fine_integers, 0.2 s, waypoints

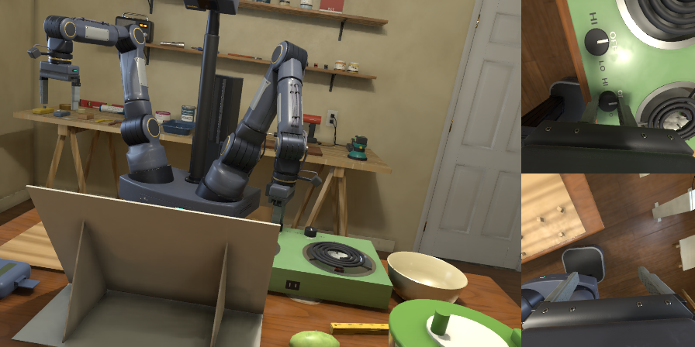R 321 -318 311, 0 0 -100, 1 -100 0, 110. L 262 420 88, 1 0 -100, 100 5 1, 32. Base. Camera 1312 705 502, -92 -31 -25, -35 93 14
32148,-31814,31122,-31398,-135,3,11000,26170,41963,8816,21620,22701,21,3248,0,0,0

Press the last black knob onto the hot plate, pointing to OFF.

32190,-31835,31058,-31415,7,15,11000,26216,41929,8796,21628,22705,22,4648,25,-16,3
